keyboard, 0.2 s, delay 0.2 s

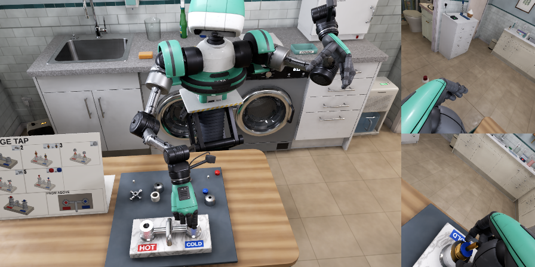R -32 814 572, 7 100 3, 17 1 -98, 20, tips 15 22 124, 16 71 126, 6 43 73, -10 41 64, -22 39 57. L 385 442 829, -50 63 -60, -84 -19 50, 96, tips 15 12 123, 21 -106 124, 4 -106 125, -13 -107 122, -28 -104 102. Base. Camera 923, -1 63 78, 100 1 0

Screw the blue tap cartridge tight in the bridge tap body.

R> r1 q2 x1 little 0 0 1
